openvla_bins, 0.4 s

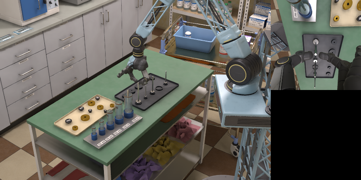R 17 -43 2225, 0 85 53, -76 -35 56, 16, tips 0 -21 158, 30 125 157, 0 18 161, -30 125 157. Camera 1300, 0 -85 -53

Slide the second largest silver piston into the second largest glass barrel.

128 128 128 128 128 128 23 128 130 128 128 128 128 128 127 128 128 128 128
